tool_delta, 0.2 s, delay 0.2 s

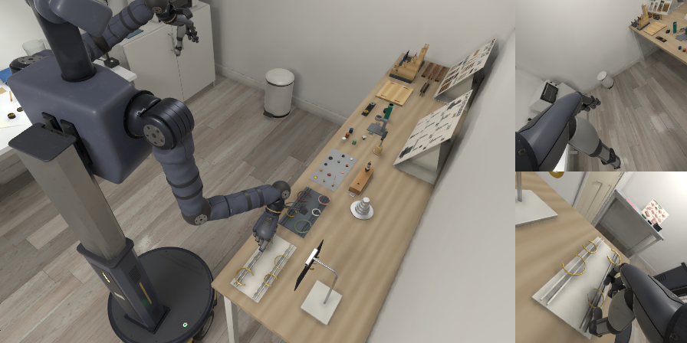R 67 1120 642, -1 100 -1, -49 -1 -87, 29, tips 16 16 107, 16 78 107, 6 44 74, -10 40 66, -21 39 60. L -248 623 1187, 0 100 0, -43 0 -90, 96, tips 15 12 123, 21 -106 124, 4 -106 125, -13 -107 122, -28 -104 102. Base. Camera 1945, 2 74 67, 100 -3 0

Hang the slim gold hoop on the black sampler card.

R500500516500500500501t500500500i500500500m500500500r500500500l500500500 L500500500 B500500500
